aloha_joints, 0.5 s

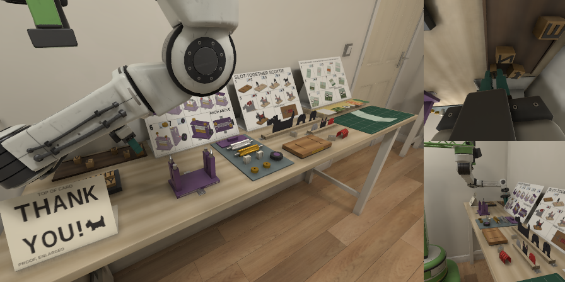R joints -75 67 94 98 -85 -79 -120, 755 80 37, 5 -36 -93, 99 12 0, 13. Torso joints 409. Base. Camera 9 172 414, 76 -46 -46, -54 -84 -4
[-1.306, 1.172, 1.640, 1.715, -1.483, -1.373, -2.087, 0.14, 0.409, 0.000, 0.000, 0.000]

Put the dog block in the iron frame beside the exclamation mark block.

[-1.303, 1.187, 1.621, 1.729, -1.497, -1.390, -2.102, 0.07, 0.409, 0.000, 0.000, 0.000]
